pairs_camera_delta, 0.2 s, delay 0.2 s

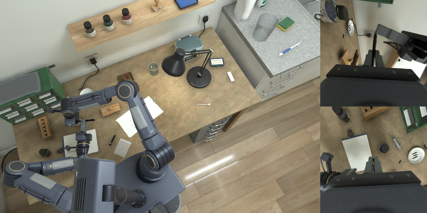R -503 84 1329, -26 38 89, -9 -92 37, 5. L -437 88 1339, -8 -92 38, -2 -38 -92, 9. Base. Camera 1416, -2 -38 -92

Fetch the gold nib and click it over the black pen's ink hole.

R: position x=+11 y=-1 z=+1 rotation rx=+0.1 ry=+0.2 rz=-0.1 grip=-5 | L: position x=-2 y=+0 z=+0 rotation rx=-0.1 ry=-0.1 rz=-0.2 grip=-9 | base forward=+0 left=+0 turn_left=+0.0
